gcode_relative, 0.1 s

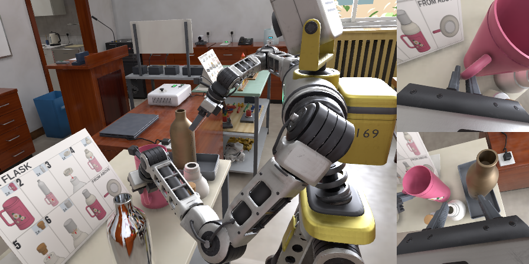R 411 -234 1031, 59 -1 -81, -2 -100 0, 69. L 531 6 891, 44 -42 -79, -69 -72 0, 14. Base. Camera 126 748 1441, 25 -88 -40, -97 -25 -6

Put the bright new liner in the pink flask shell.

T1 G91 G1 X-7.1 Y13.5 Z-15.6 A-0.2 B0.3 C1.8 S72.0
T2 G91 G1 X0.0 Y0.0 Z0.0 A0.0 B0.0 C0.0 S0.5
